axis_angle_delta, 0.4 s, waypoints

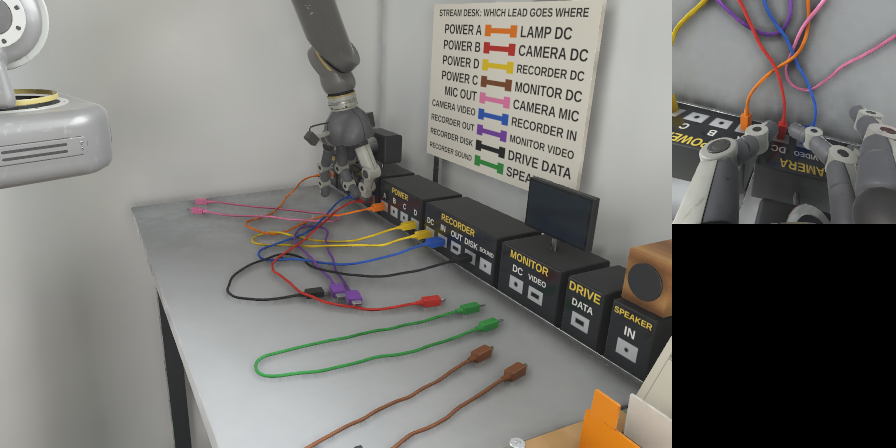R 705 36 917, 14 -13 -98, 14 98 -11, 13, tips 0 -20 175, 30 94 176, 0 16 177, -30 102 174. Base. Camera -112 -824 1267, 62 71 -34, 75 -66 0

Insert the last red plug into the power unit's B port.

position: -4.4 -1.4 2.2; rotation: 0.44 0.33 -0.84 1.1; gripper: 1.7; thumb: 0.0 -0.1 0.0; index: 0.0 2.6 -1.6; middle: 0.0 0.3 0.0; ring: 0.0 1.7 -1.2
